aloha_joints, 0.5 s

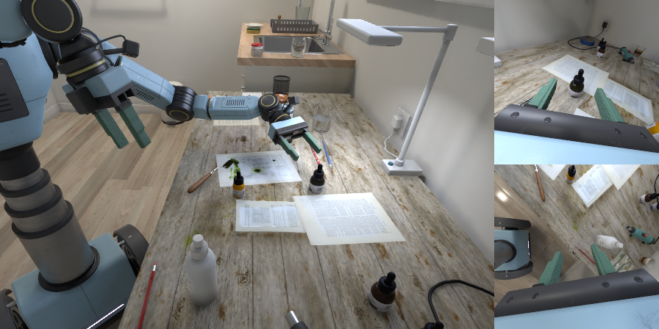R joints 116 -7 -100 75 -74 69 153, 440 165 1018, 24 23 -94, 91 28 30, 54. L joints 14 47 20 62 98 -53 112, 530 612 847, 92 -24 -30, -25 -97 -1, 72. Torso joints 198. Camera 899 -1 1268, -58 59 -56, 70 71 2
[0.248, 0.828, 0.346, 1.090, 1.714, -0.923, 1.962, 0.66, 2.020, -0.123, -1.749, 1.316, -1.283, 1.198, 2.676, 0.49, 0.198]

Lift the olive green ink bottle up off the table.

[0.452, 0.734, 0.253, 0.833, 1.691, -0.909, 1.775, 0.60, 2.020, -0.123, -1.749, 1.317, -1.283, 1.198, 2.677, 0.49, 0.198]
